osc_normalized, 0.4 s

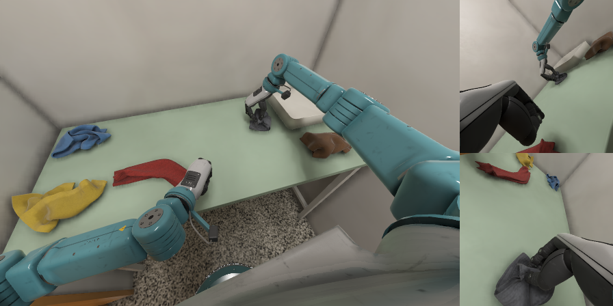R 626 -338 842, -9 -15 -98, 48 86 -18, 6, tips 14 30 125, 23 49 125, 3 51 126. L 410 -64 883, 41 -29 -87, -71 50 -50, 0, tips 21 -44 80, 17 -47 124, 6 -44 75. Base. Head -22 52. Camera 157 -28 1306, 57 -23 -79, -38 -93 0

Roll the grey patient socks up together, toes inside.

[0.007, 0.016, -0.001, 0.020, -0.009, 0.008, 0.06, -0.007, -0.120, 0.013, -0.006, 0.152, 0.001, 0.002, 0.123, -0.004, 0.000, 0.000, 0.000, 0.000, 0.000, 0.000, 1.00, 0.000, 0.000, 0.000, 0.000, 0.000, 0.000, 0.000, 0.000, 0.000, 0.000, 0.000, 0.000, 0.000, 0.000]
